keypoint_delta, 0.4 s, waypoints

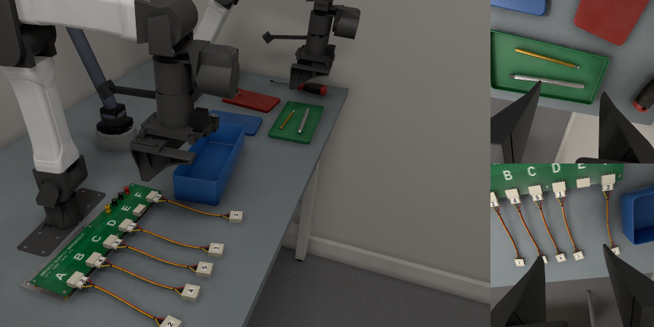R -144 407 609, -1 100 0, 29 0 96, 75. L 150 466 1127, -4 100 5, 29 -4 96, 75. Camera 579, 1 55 83, 100 -2 0

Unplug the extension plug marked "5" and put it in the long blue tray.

R499507498498499512491499489
